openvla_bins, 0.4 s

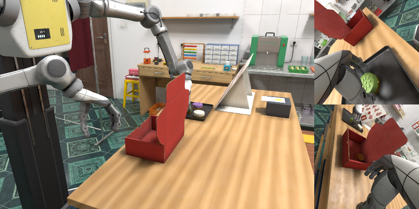R -184 81 778, 10 97 21, 86 -19 48, 71, tips 11 7 134, 25 95 136, 6 94 135, -11 95 131. L 155 19 1325, 19 93 31, 24 -35 91, 50, tips 13 -19 133, 25 -84 135, 7 -86 135, -12 -80 131. Base. Camera 1366, -1 -94 -35

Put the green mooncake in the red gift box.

128 128 128 128 128 128 176 128 128 128 128 128 128 128 128 128 128 128 128 127 102 118 128 128 128 87 128 128 128 128 128 128 128 128 128 128 128 128 128 128 128
